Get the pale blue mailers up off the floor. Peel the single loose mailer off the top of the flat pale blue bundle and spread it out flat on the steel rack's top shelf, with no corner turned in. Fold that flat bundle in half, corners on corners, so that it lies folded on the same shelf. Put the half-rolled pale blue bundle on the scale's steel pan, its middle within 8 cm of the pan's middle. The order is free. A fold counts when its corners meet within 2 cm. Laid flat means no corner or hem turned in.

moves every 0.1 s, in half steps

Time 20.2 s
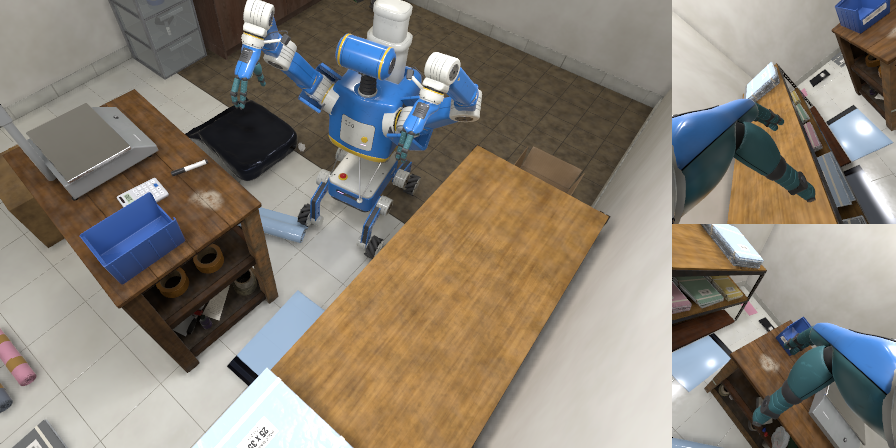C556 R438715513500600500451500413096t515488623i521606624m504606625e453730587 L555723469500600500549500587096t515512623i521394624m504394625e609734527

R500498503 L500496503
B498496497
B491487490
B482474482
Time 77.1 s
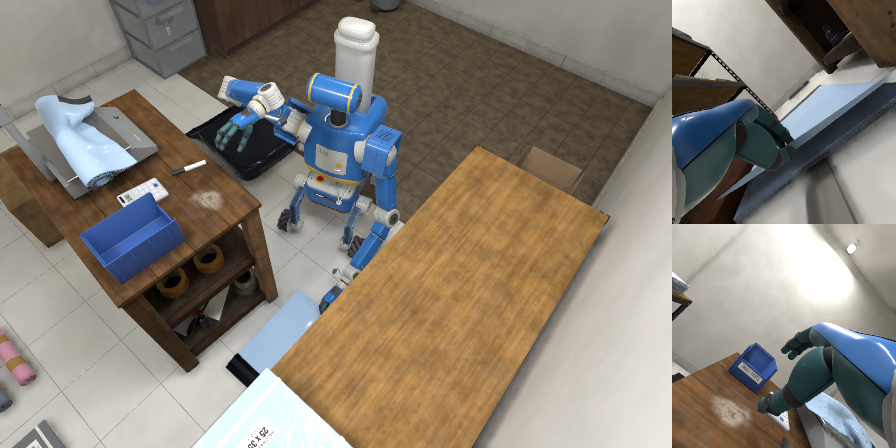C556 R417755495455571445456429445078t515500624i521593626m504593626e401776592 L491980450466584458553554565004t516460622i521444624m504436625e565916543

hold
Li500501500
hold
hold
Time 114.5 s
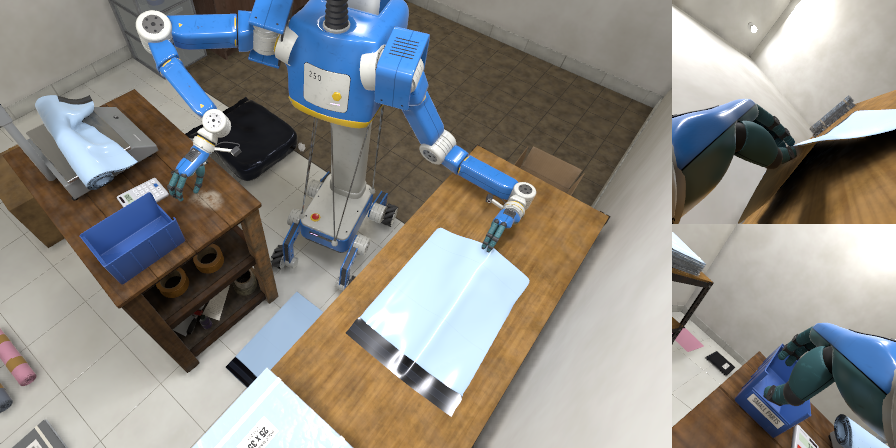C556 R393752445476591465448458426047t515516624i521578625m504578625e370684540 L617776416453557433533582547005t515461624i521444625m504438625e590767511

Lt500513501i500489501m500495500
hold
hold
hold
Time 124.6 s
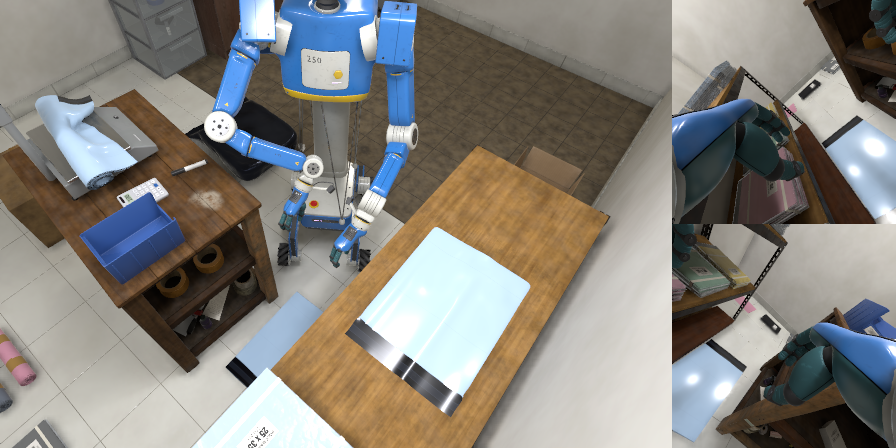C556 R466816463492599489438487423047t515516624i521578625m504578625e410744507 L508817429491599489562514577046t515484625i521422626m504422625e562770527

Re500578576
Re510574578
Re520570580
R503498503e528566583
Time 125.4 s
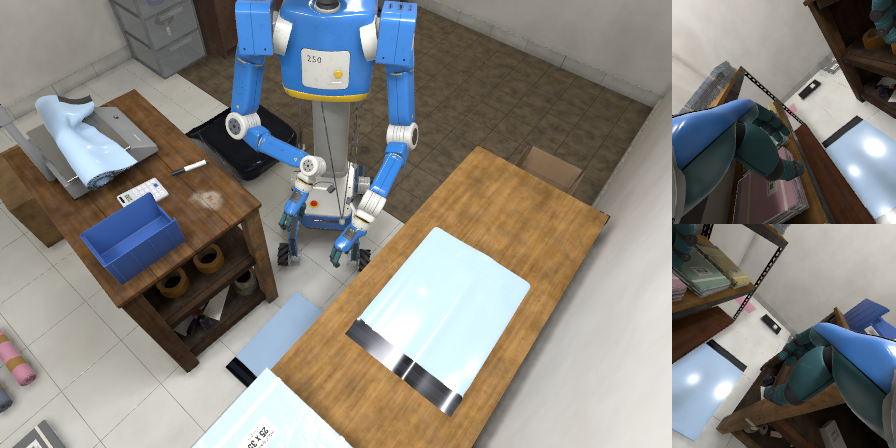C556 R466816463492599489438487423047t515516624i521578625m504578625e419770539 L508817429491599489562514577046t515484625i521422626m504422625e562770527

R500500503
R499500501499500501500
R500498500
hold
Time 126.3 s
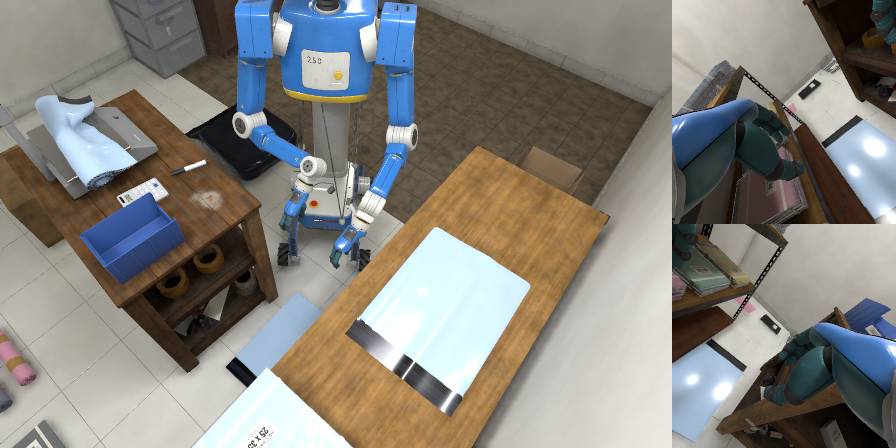C556 R466818463491599489438486423047t515516624i521578625m504578625e424774545 L508818429491599489562514577046t515484625i521422626m504422625e562771527

R500528500e501532499 L500528500e499532499
R500538500e501540499 L501536501e499540499
R499546501e500544500 L501544501e499544499
R499552501e500546500 L500552503e499546499
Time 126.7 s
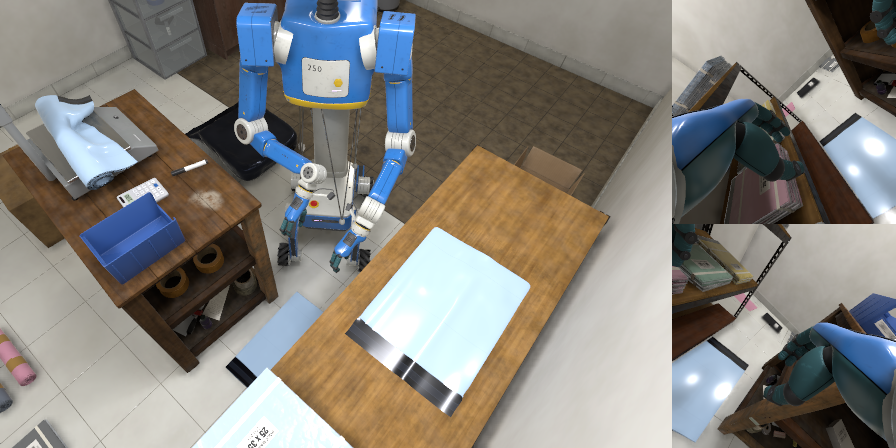C556 R466827463491599489438486423047t515516624i521578625m504578625e424781545 L508827429491599489562514577046t515484625i521422626m504422625e561779527

R500552503e501546501 L499554501e499544499
R501548501e501546499 L499548501e499544499
R501542501e500544500 L500540500e499544499
R499540501e499544499 L501540501e499544499
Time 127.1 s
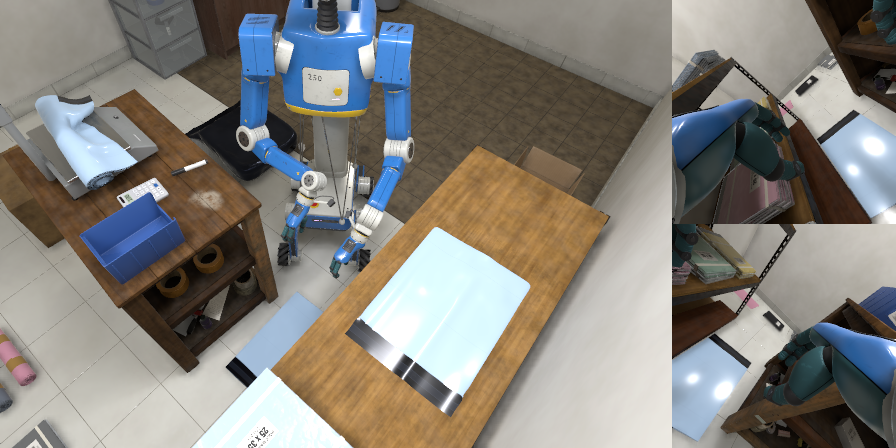C556 R466837463491599489438486423047t515516624i521578625m504578625e424790545 L508837429491599489562514577046t515484625i521422626m504422625e561788527

R499538501e500544500 L500538503e501544499
R499542501e500544500 L500542503e501544499
R501540501e501544499 L500538500e500544497
R500544503e500546500 L500544500e499546499
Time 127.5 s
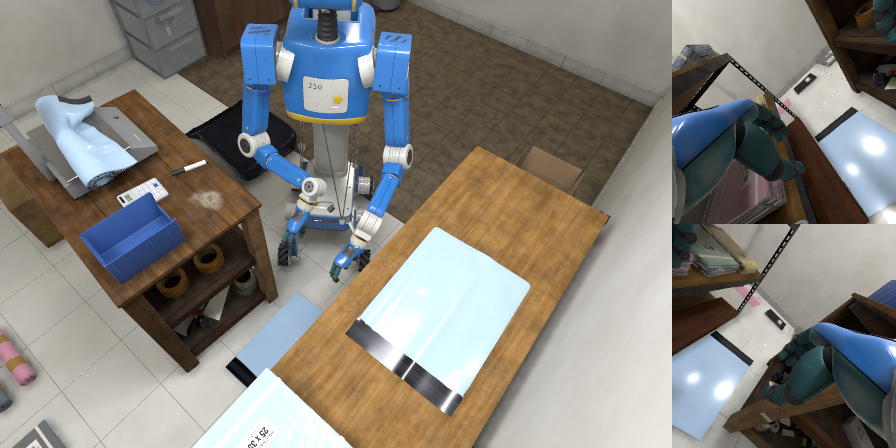C556 R466846463491599489438486423047t515516624i521578625m504578625e424799545 L508845429491599489562514577046t515484625i521422626m504422625e561796527

R500544500e500546500 L499544501e499546499
R499542501e500544500 L500544503e499544499
R500540500e500544497 L500540503e499544499
R500540503e499544499 L500538500e499544499
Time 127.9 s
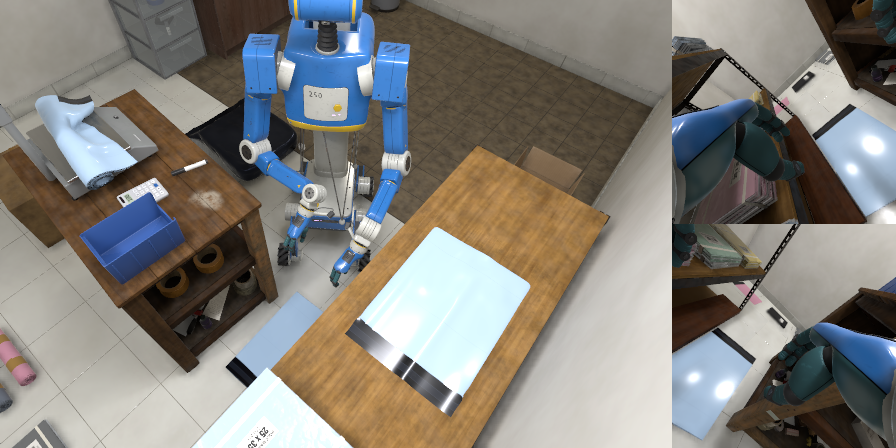C556 R466854463491599489438486423047t515516624i521578625m504578625e424808545 L508855429491599489562514577046t515484625i521422626m504422625e561805527

R500542500e501544499 L500542500e500544497
R499542501e500544500 L499542501e500544497
R500540500e501544499 L500540503e501544499
R500540503e500544500 L500540503e500544500
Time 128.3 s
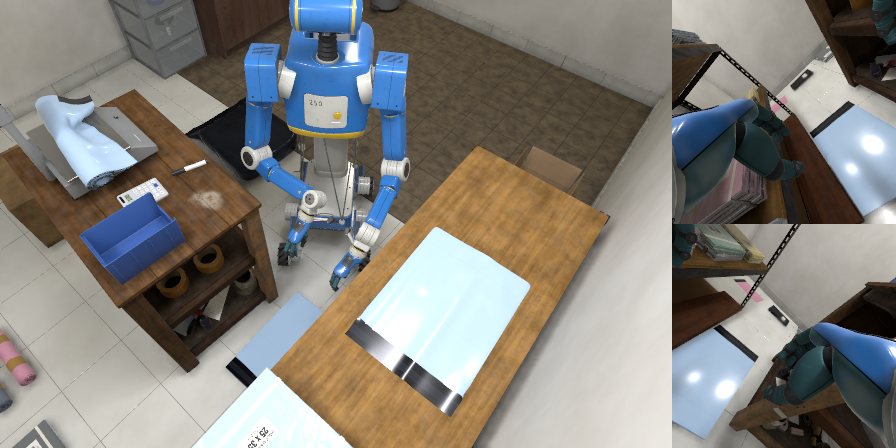C556 R466863463491599489438486423047t515516624i521578625m504578625e424817545 L508863429491599489562514577046t515484625i521422626m504422625e561814527

R501542501e501544499 L501542501e499544499
R500542500e500544500 L500540500e499544499
R500540500e499544499 L500540500e499544499
R499542501e500544500 L499540501e499544499
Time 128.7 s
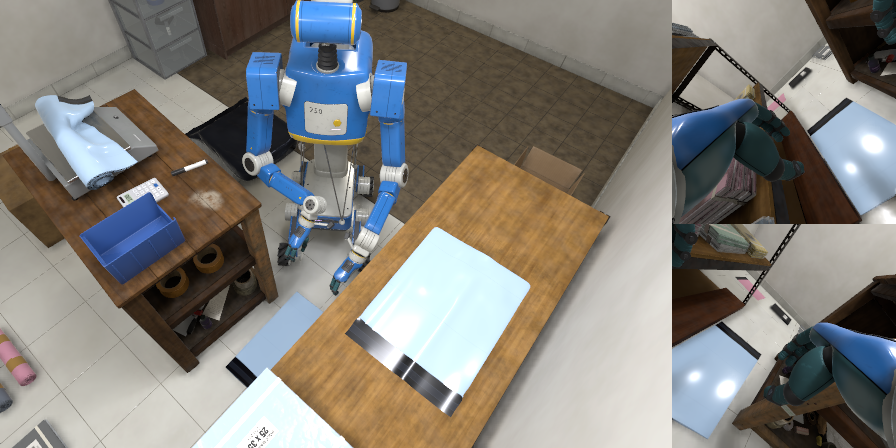C556 R466872463491599489438486423047t515516624i521578625m504578625e424825545 L508872429491599489562514577046t515484625i521422626m504422625e561823527

R499542501e500544500 L499542501e500544500
R499540501e500544500 L499540501e501544499
R501540501e500544497 L500540500e501544499
R501542501e501546499 L501542501e500546500
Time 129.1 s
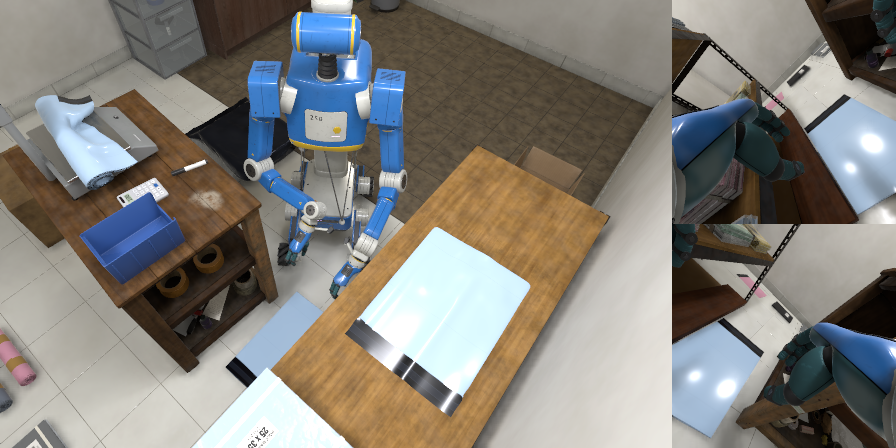C556 R466881463491599489438486423047t515516624i521578625m504578625e424834545 L508881429491599489562514577046t515484625i521422626m504422625e561832527

R500542500e500546500 L501540501e499546499
R499538501e499546499 L499538501e500546500
R499530501e497542497 L499528501e501542499
R500520500e499530499 L500520500e501530499
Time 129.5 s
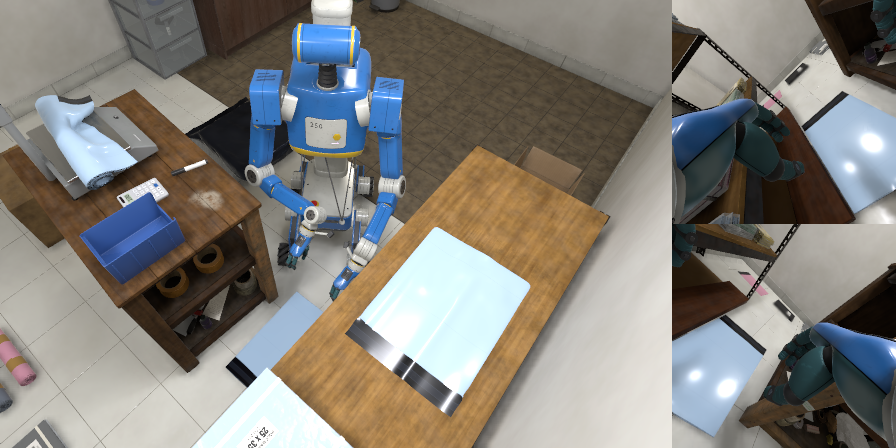C556 R466888463491599489438486423047t515516624i521578625m504578625e424843545 L508888429491599489562514577046t515484625i521422626m504422625e562841527

R500510500e501516499 L500510500e500516500
hold
hold
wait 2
R501504501e500506500 L501504501e500506500
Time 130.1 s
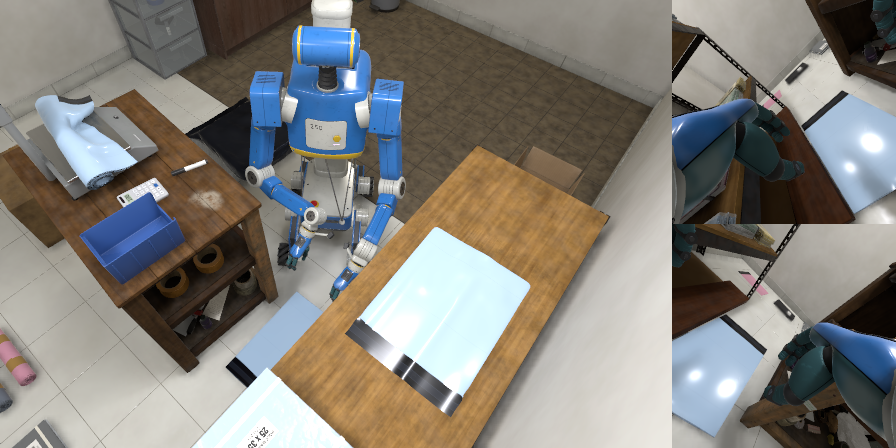C556 R466889463491599489438486423047t515516624i521578625m504578625e424845544 L508889429491599489562514577046t515484625i521422626m504422625e561843527

R501514501e500516500 L501514501e500516500
R499524501e500526500 L500524503e500526500
R499532501e500536500 L499532501e499534499
R499540501e500542500 L500540500e499542499
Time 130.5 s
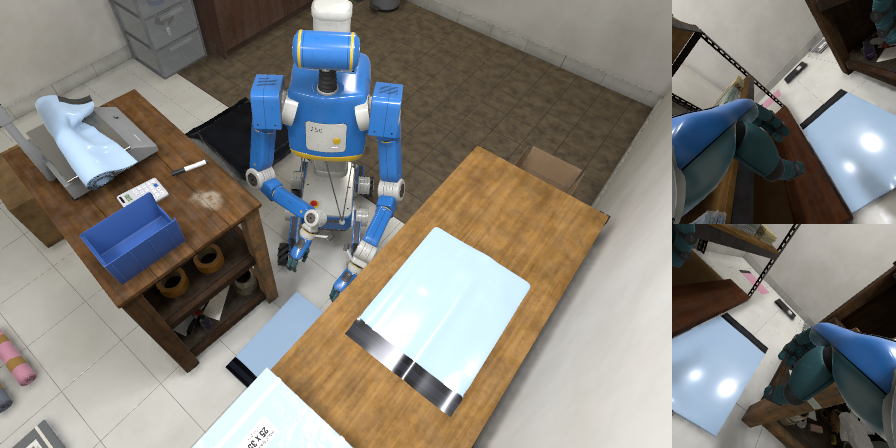C556 R466894463491599489438486423047t515516624i521578625m504578625e424850545 L508894429491599489562514577046t515484625i521422626m504422625e561847527

R500548500e501546499 L500548500e499546499
R500554500e503546500 L500552500e499544499
R500550500e501544501 L499548501e499544499
R501544501e500544500 L499542501e500544500
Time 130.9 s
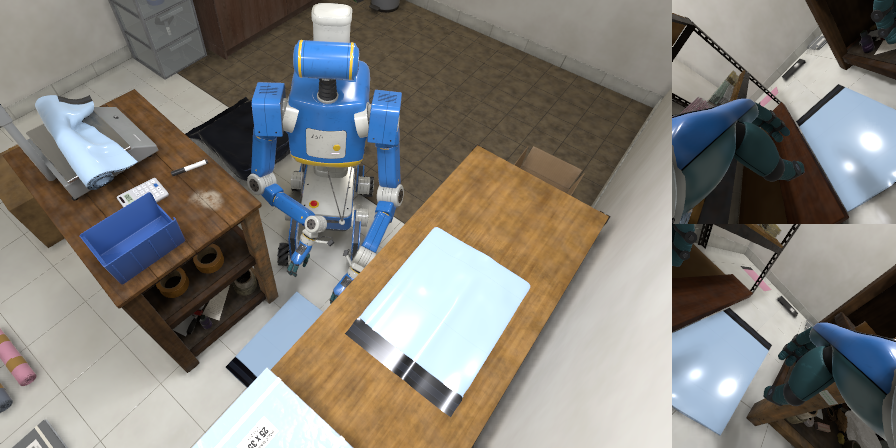C556 R466904463491599489438486423047t515516624i521578625m504578625e424859545 L508904429491599489562514577046t515484625i521422626m504422625e561856527

R500542500e500544500 L499542501e500544500
R499542501e500544500 L501542501e500544500
R499542501e500544500 L501542501e500544500
R500540500e500544500 L500540500e500544500
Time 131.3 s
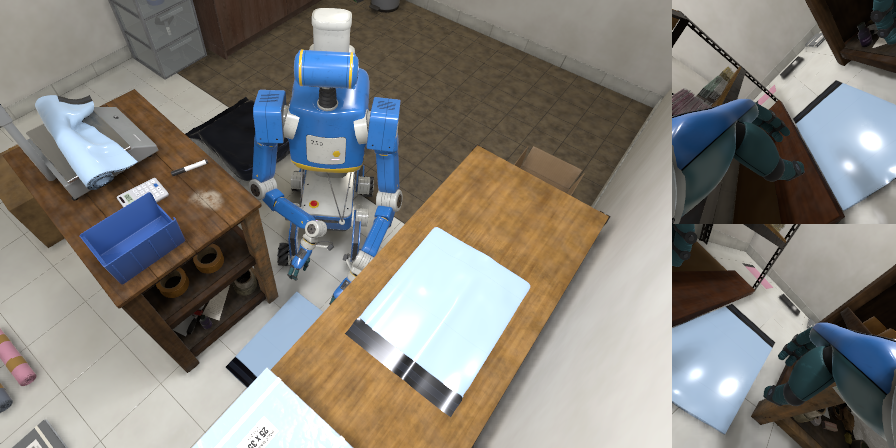C556 R466913463491599489438486423047t515516624i521578625m504578625e424867545 L508913429491599489562514577046t515484625i521422626m504422625e561865527

R500542500e501546499 L500544500e499544499
R500540500e500544500 L500542500e499544499
R501540501e499544499 L501540501e500544500
R501540501e499544499 L499538501e501544499
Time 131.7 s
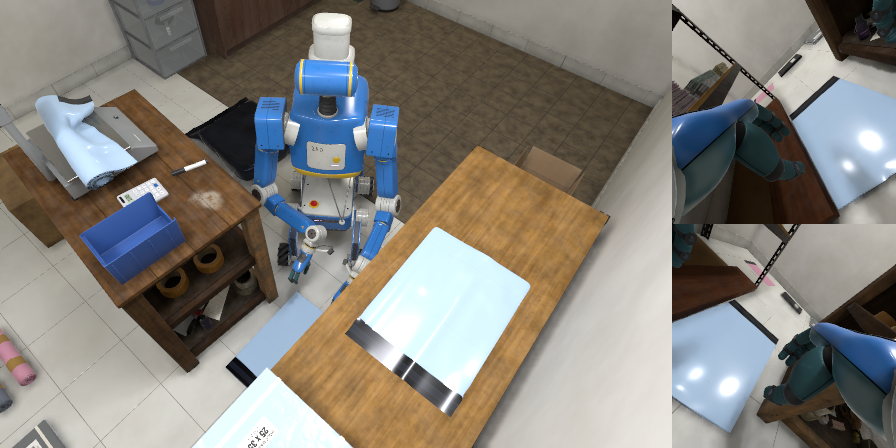C556 R466922463491599489438486423047t515516624i521578625m504578625e424876545 L508922429491599489562514577046t515484625i521422626m504422625e561874527

R500544500e500546500 L500542500e501544499
R499542501e500546500 L500542500e499544499
R499544501e500546500 L501544501e500546500
R500542500e500546500 L499542501e500546500
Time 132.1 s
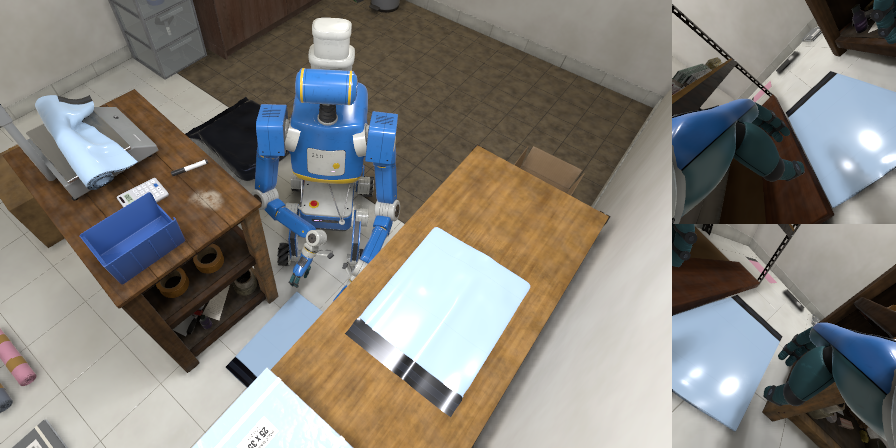C556 R466931463491599489438486423047t515516624i521578625m504578625e424885545 L508931429491599489562514577046t515484625i521422626m504422625e561883527

R500544500e500546500 L499544501e500546500
R500544500e500546500 L500544500e499546499
R500544500e500546500 L500544500e499546499
R500544500e500546500 L500544500e500546500
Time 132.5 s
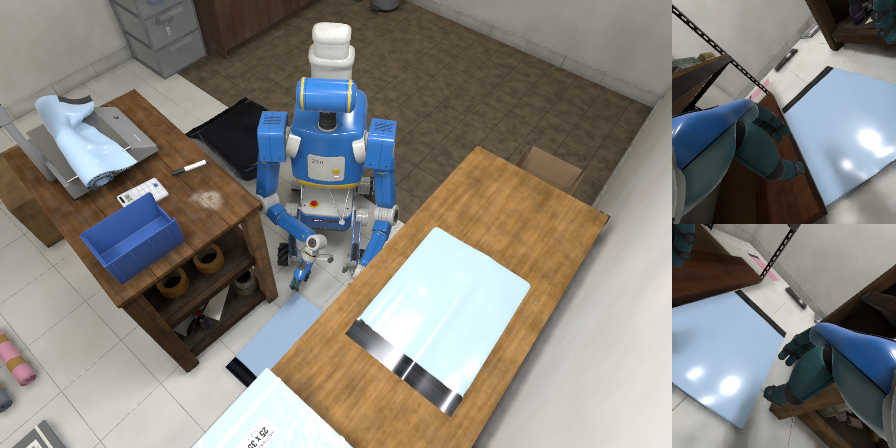C556 R466940463491599489438486423047t515516624i521578625m504578625e424894545 L508940429491599489562514577046t515484625i521422626m504422625e561892527

R500542500e500546500 L499540501e500546500
R500542500e500546500 L500542500e500546500
R500542500e500546500 L501542501e500546500
R500542500e500546500 L500544500e500546500
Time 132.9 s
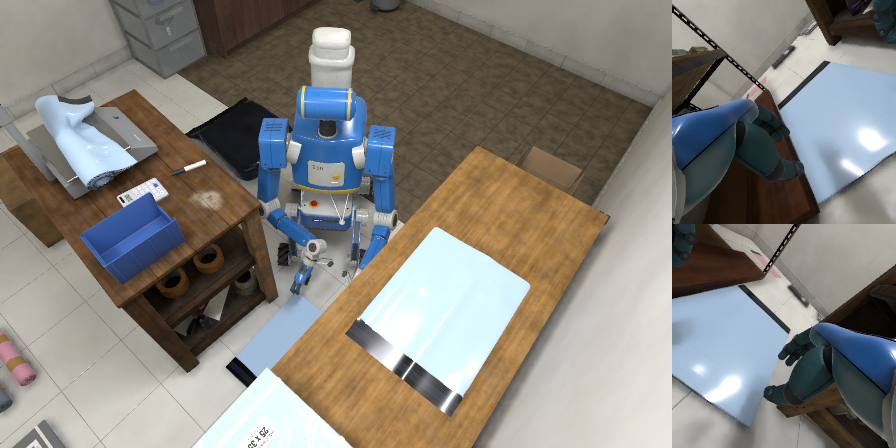C556 R466949463491599489438486423047t515516624i521578625m504578625e424904545 L508949429491599489562514577046t515484625i521422626m504422625e561901527

R500544500e500546500 L500544500e500546500
R500542500e500546500 L500542500e500546500
R501538501e499546499 L500536500e500546500
R500532503e499546499 L500530500e501546499
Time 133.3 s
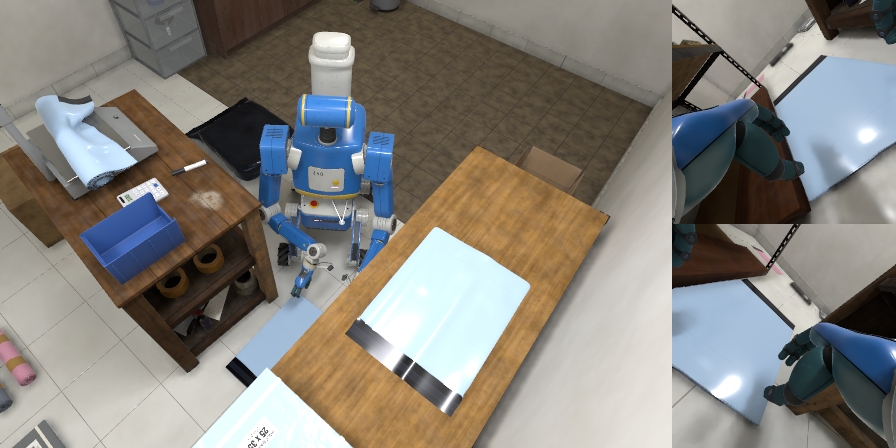C556 R466958463491599489438486423047t515516624i521578625m504578625e424913545 L508958429491599489562514577046t515484625i521422626m504422625e561910527

R499524501e499536499 L500524500e501536499
R500514500e499522499 L500514500e500522500
R500504500
hold
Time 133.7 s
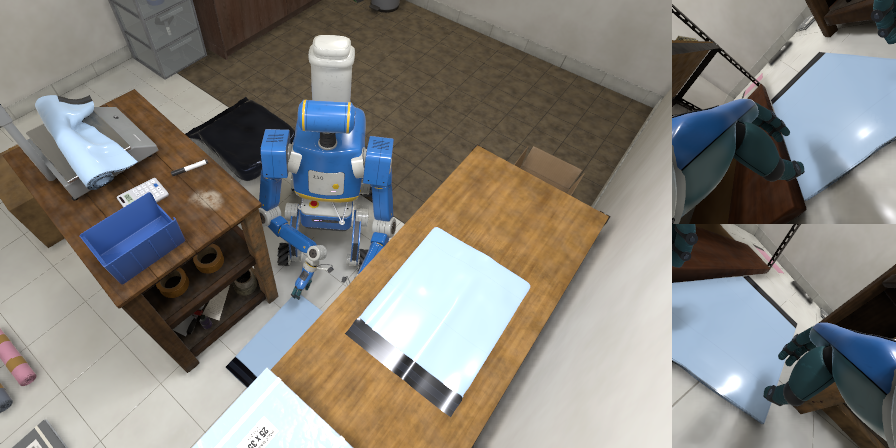C556 R466961463491599489438486423047t515516624i521578625m504578625e424918544 L508961429491599489562514577046t515484625i521422626m504422625e561916527

hold
R500500500
hold
hold
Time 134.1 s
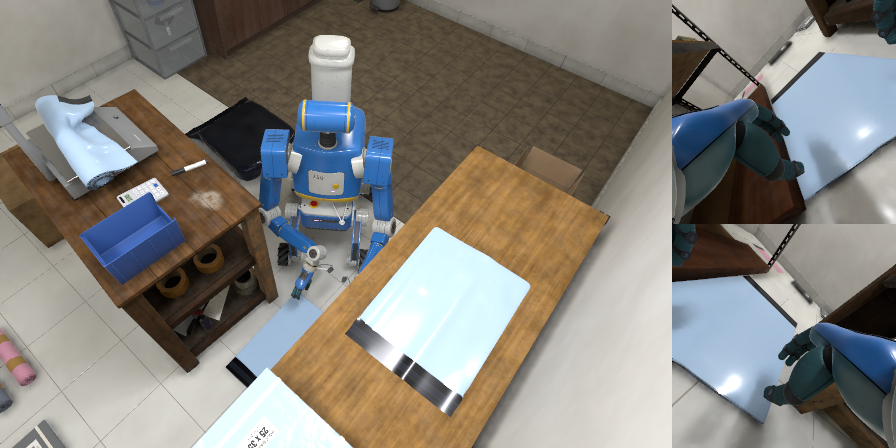C556 R466962463491599489438486423047t515516624i521578625m504578625e424918544 L508962429491599489562514577046t515484625i521422626m504422625e561915527

Re490496490
Re476486471
Re463476455
Re461468446
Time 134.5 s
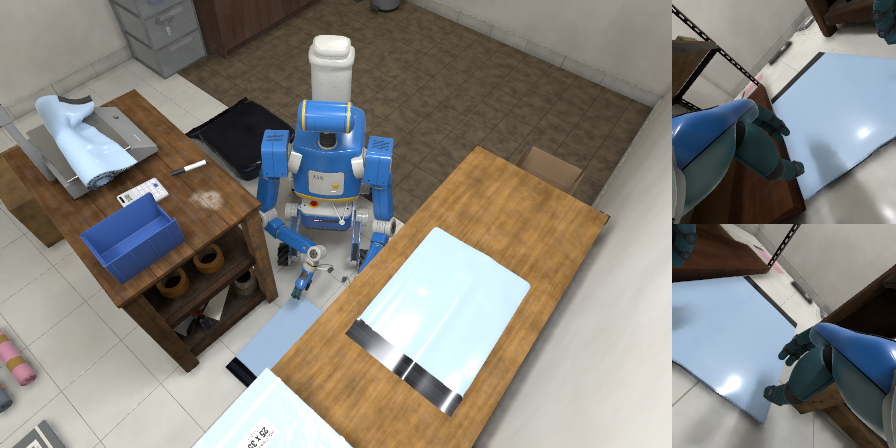C556 R466962463491599489438486423047t515516624i521578625m504578625e420915540 L508962429491599489562514577046t515484625i521422626m504422625e561915527

R500516500e476476460 L501516501
R501542501500500500500e498492483 L503544503499500501500
R506568503e512502495 L504570504
R508582506499500501500e520506498 L506582503497500503500
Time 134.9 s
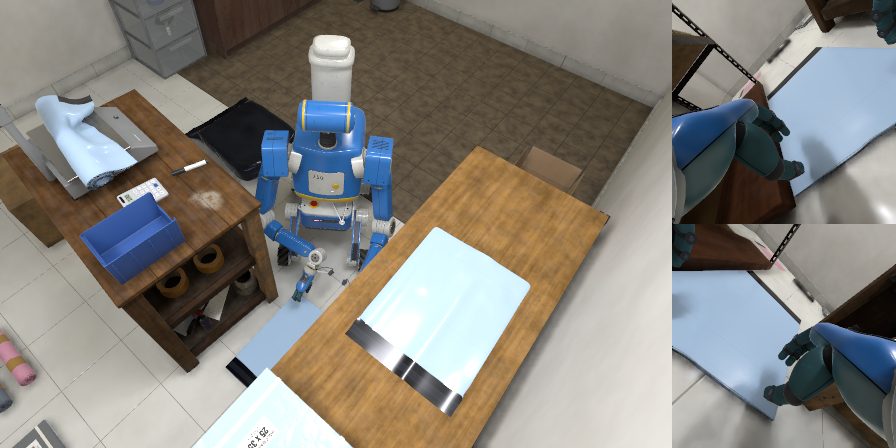C556 R467971463491599489438485423047t515516624i521578625m504578625e418913535 L509971430491599489562515577046t515484625i521422626m504422625e561916528

R507580502e520500489 L506580503e508492485
R504572502e516494479 L506572503e511490479
R503554500e510488469 L506554500
R499544501e508492476 L500542500
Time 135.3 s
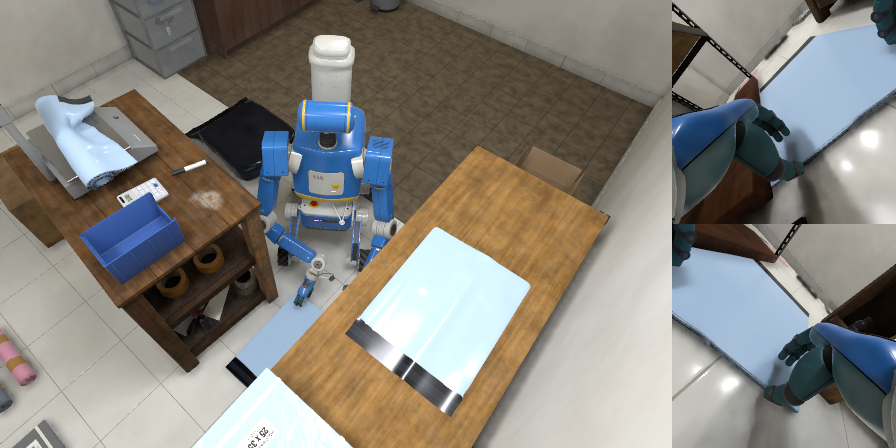C556 R468985464490599488438484423047t515516624i521578625m504578625e421912531 L510985430490599488562516577046t515484625i521422626m504422625e561914525

R500524500e506496489 L500524500
L500510500
L500500500
R500498500
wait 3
R501498499 L499498499
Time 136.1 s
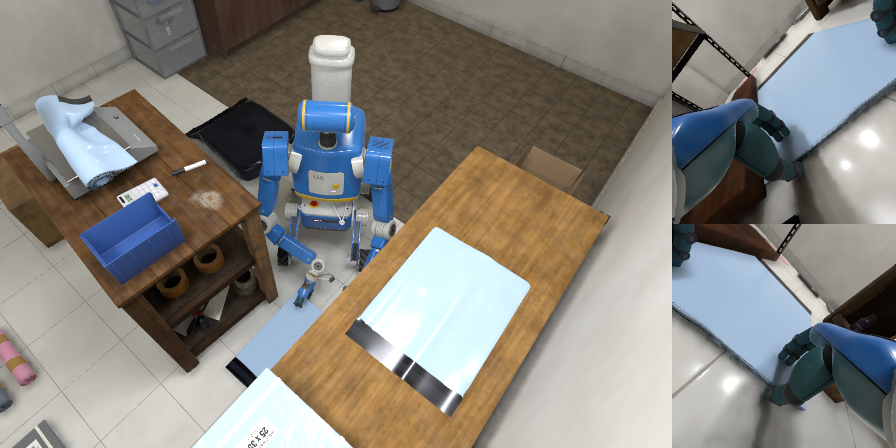C556 R468988464490599488438485423047t515516624i521578625m504578625e422911529 L510988430490599488562516577047t515484625i521422626m504422625e561914523

R501500499
L497498500t500499499
L497498500
hold
hold
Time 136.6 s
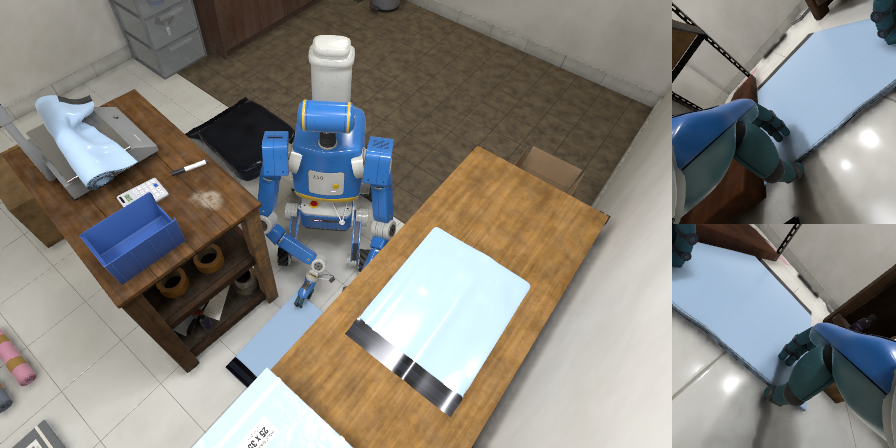C556 R468988463490599488438484423047t515515624i521578625m504578625e422911529 L509988430490599488562516577048t515486624i521422626m504422625e560914523

hold
R500502500t501501500 L500502500t500497500
R500504500m501500501 L500504500
R500504500 L500506500
R500506500 L500508500t501496501
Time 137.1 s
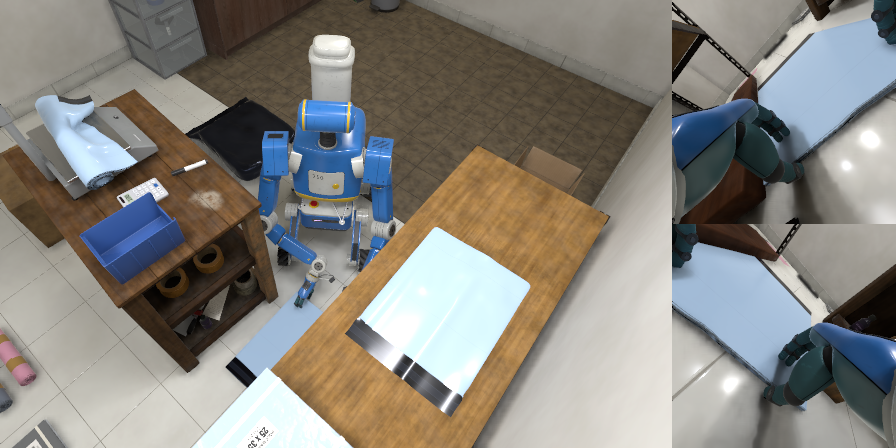C556 R468988463490599488438484423047t515515624i521578625m504578625e423911529 L509988429489599487562517577048t515486624i521423625m504423625e560914523

Ri500499500
L500508503
hold
Rt500502500 Lt501495500
Li499499500
hold
Rm500499500 Lt501496500i499501500
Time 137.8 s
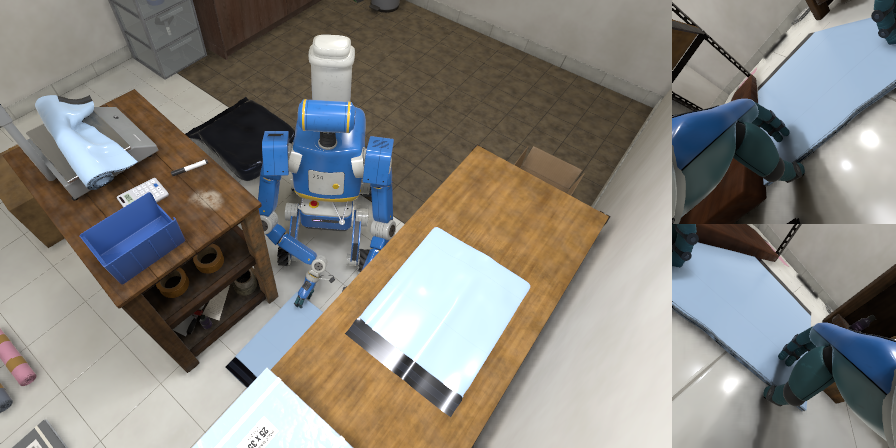C556 R468988463490599487438484423047t515516624i521578625m504577625e423912529 L509988429490599487562516577048t515485625i521422625m504422625e560914523

R499506499t500505500i500495500m500495500 L499508501501502499500t501499500i500505500m500504501
R497504497504500496500 L497506500504502496500
R494504497510500490500i500495500m500495500 L496504498509500492500t500499500i501505500m500505500
R493502496516500485500t500501500i500495500m500495500 L496504498516500488500t500499500i501506500m500505500
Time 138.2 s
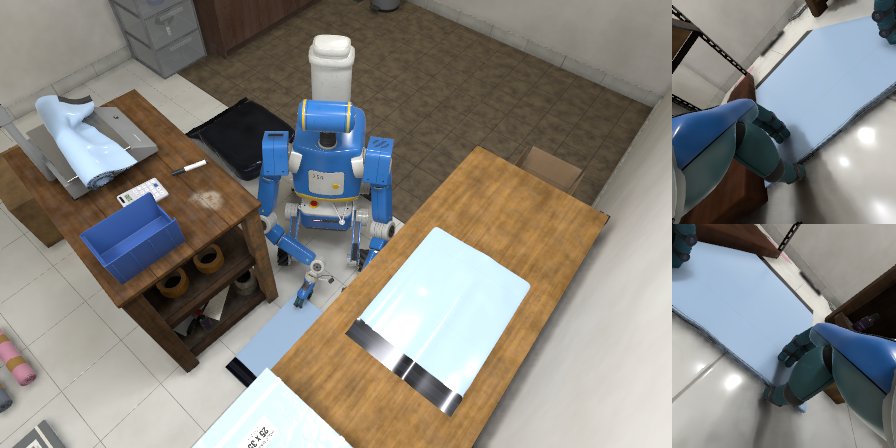C556 R467987463493599491437489423046t515514625i521575625m504575625e422911529 L509988429493599491563512577048t515489625i521426626m504426625e559913521

R492502494523500481500i500495500m501500500 L494504497522500482500t500499500i500506500m500505500
R493504493525500480500t500501500i500495500m500501500 L494506497526500481500i500506500m500505500
R493506496525498480500i500495500 L494508497525500480500t500499500i500506500m500505500
R493508496523498481500i500495500 L496510498525500480500i500506500m500505500
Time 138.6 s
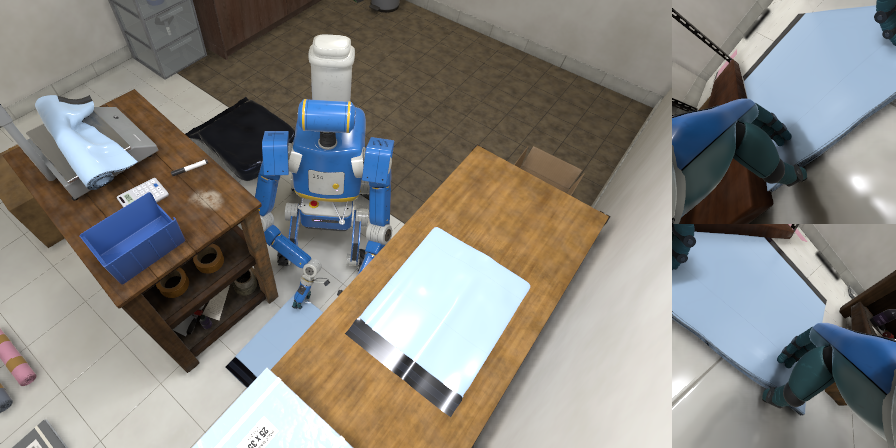C556 R466986461505600505437507422045t515512625i520571625m504573625e418909528 L507987427504600505563494577045t515492625i521432626m504432625e554909513

R493508496522500482500i501495500 L497510500523500481500t500498500i500506500m500505500
R494508497522500485500t501508499i501497499m500499500 L500512500522500482500t500499500i500506500m500505500
R496510498519500485500t501520497i500491498m500496500 L501512501519500485500i500506500m500505500
R496510498515498489500t502531493i500484495m500492498 L503514503515500489500i501506500m500505500
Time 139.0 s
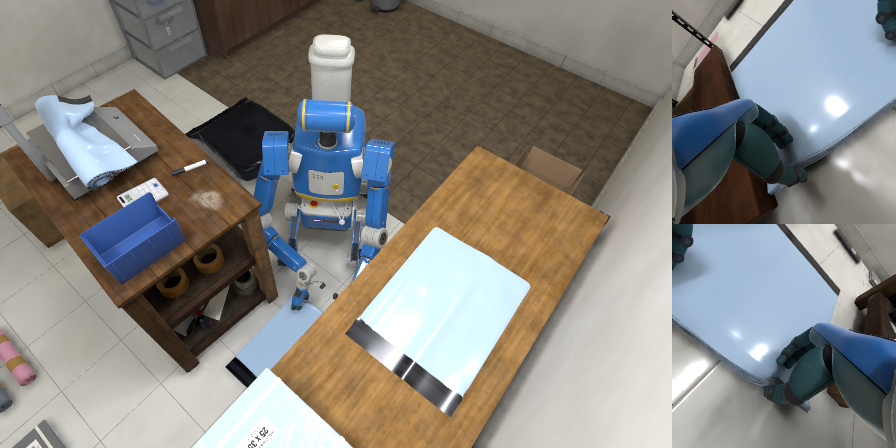C556 R465986460515598517438522424030t515522624i521565624m504570624e416908526 L506986426513598516562479576040t515492625i521438626m504437625e548903505

R496508501510500493500t502530492i500482495m501491498 L503514506512500492500i501501500m500505500
Rt502521494i500486496m501490499 L504512507m500505500
R497506500503500497500t502519494i499489497m500492500 L505512509m500505500
Rt502520494i499489497m500494500 L505512509i500499500m500505500
